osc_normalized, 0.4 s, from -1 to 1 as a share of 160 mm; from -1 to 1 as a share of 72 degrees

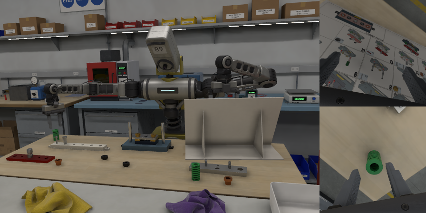R 238 -632 87, 0 0 -100, 86 -51 0, 45. L 270 301 207, 0 0 -100, -33 95 0, 110. Base. Camera 1576 312 467, -95 -23 -19, -23 97 -4

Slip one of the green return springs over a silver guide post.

[0.006, -0.006, -0.053, 0.000, 0.000, 0.000, 0.17, 0.000, 0.000, 0.000, 0.000, 0.000, 0.000, -1.00, 0.000, 0.000, 0.000]
